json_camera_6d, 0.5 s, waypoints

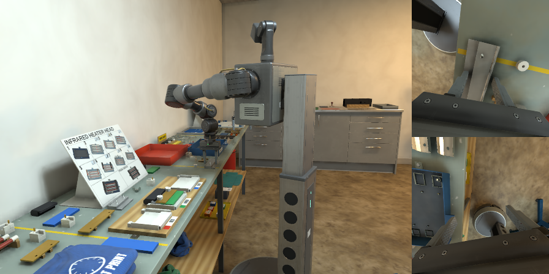R 252 -62 1993, 2 98 19, 99 -5 12, 110. L 27 141 1632, 3 98 18, -97 -2 23, 54. Base. Camera 461, -2 -98 -18
{"right": {"position": [0.252, -0.062, 1.993], "rotation": [-0.125, -0.183, 0.975, 0.992, -0.047, 0.118], "gripper": 0.110}, "left": {"position": [0.027, 0.141, 1.632], "rotation": [-0.234, 0.183, -0.955, -0.972, -0.016, 0.235], "gripper": 0.054}, "base": [0.000, 0.000, 0.000]}

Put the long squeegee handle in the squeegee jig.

{"right": {"position": [0.252, -0.062, 1.994], "rotation": [-0.125, -0.183, 0.975, 0.992, -0.048, 0.118], "gripper": 0.110}, "left": {"position": [0.026, 0.125, 1.629], "rotation": [-0.250, 0.182, -0.951, -0.968, -0.019, 0.251], "gripper": 0.029}, "base": [0.000, 0.000, 0.000]}
